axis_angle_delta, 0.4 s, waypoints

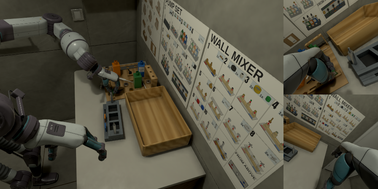R 613 -354 1210, 1 0 -100, 100 0 1, 119, tips 21 -14 152, 30 130 154, 6 130 154. L 691 225 937, 0 0 -100, -99 -16 0, 0, tips 22 -48 153, 34 -68 154, 10 -67 155. Camera 765 -637 1711, 10 72 -69, 99 -11 2

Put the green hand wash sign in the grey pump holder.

right position: 0.0 0.0 0.0; rotation: -0.26 0.95 -0.20 0.4; thumb: 0.0 0.0 0.0; index: 0.0 0.0 0.0; middle: 0.0 0.0 0.0
left position: 0.0 0.0 1.2; thumb: 0.2 -2.3 -0.9; index: -0.2 1.0 -0.4; middle: -0.2 1.1 -0.6
